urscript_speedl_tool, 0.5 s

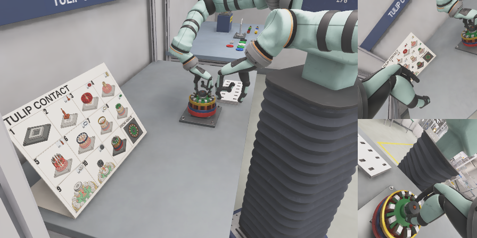R 103 451 974, 0 100 -1, 94 0 -34, 22, tips 12 15 105, 13 61 105, 6 38 54. L 132 290 597, 0 100 -1, 95 0 -32, 25, tips 13 -13 104, 13 -66 106, 5 -36 62. Base. Camera 563, 0 51 86, 100 -1 0

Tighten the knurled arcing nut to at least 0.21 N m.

speedl(in_tool([0.002, -0.001, 0.000, 0.00, -0.01, -2.17]), a=5) # right
rq_move(184) # right
set_thumb([0.001, 0.004, 0.000]) # right
set_index([0.000, 0.000, 0.000]) # right
set_middle([0.000, -0.001, 0.010]) # right
speedl(in_tool([0.000, 0.001, 0.000, 0.00, 0.00, 0.00]), a=5) # left
rq_move(175) # left
set_thumb([0.000, 0.000, 0.000]) # left
set_index([0.000, 0.000, 0.000]) # left
set_middle([0.000, 0.000, 0.000]) # left
set_base([0.000, 0.000, 0.000])
